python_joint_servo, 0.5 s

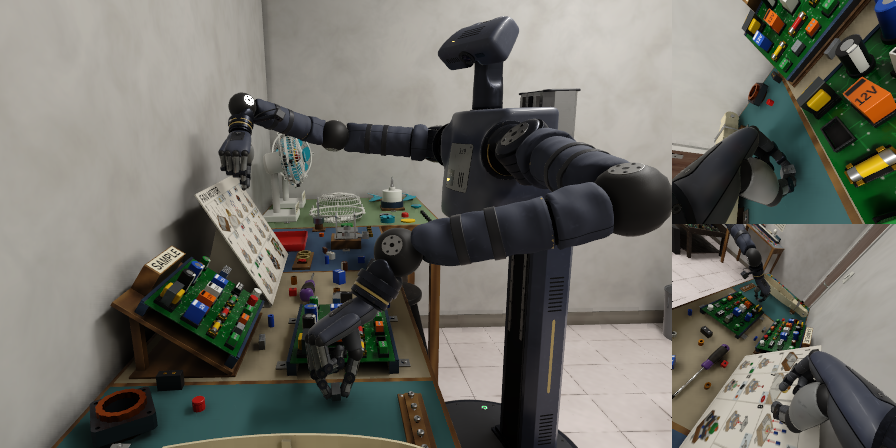R joints 95 24 -75 55 111 -82 -47, 646 -101 263, 0 0 -100, 18 98 0, 8, tips 15 31 124, 15 63 126, 7 44 74, -10 40 66, -21 39 59. L joints 46 81 -64 106 45 -49 33, 512 470 22, 1 27 -96, -100 6 0, 2, tips 15 -34 124, 16 -58 126, 7 -44 68, -10 -41 60, -21 -40 55. Torso joints 636. Base. Camera 594 1065 401, -15 -97 -21, -99 16 -3
right.servo_j([1.661, 0.420, -1.304, 0.962, 1.943, -1.429, -0.818])
right.gripper.move(0.008)
right.move_thumb(0.015, 0.031, 0.124)
right.move_index(0.015, 0.063, 0.126)
right.move_middle(0.007, 0.044, 0.074)
right.move_ring(-0.010, 0.040, 0.066)
right.move_little(-0.021, 0.039, 0.059)
left.servo_j([0.808, 1.412, -1.109, 1.853, 0.789, -0.858, 0.568])
left.gripper.move(0.002)
left.move_thumb(0.015, -0.034, 0.124)
left.move_index(0.016, -0.058, 0.126)
left.move_middle(0.007, -0.044, 0.068)
left.move_ring(-0.010, -0.041, 0.060)
left.move_little(-0.021, -0.040, 0.055)
torso.move(0.636)
base.move(0.000, 0.000, 0.000)

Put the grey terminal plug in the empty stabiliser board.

right.move_middle(0.006, 0.044, 0.074)
right.move_little(-0.021, 0.039, 0.060)
left.servo_j([0.797, 1.464, -1.082, 1.669, 1.435, -0.648, 0.214])
left.gripper.move(0.000)
left.move_thumb(0.016, -0.038, 0.123)
left.move_index(0.016, -0.054, 0.124)
base.move(0.000, 0.000, -0.001)
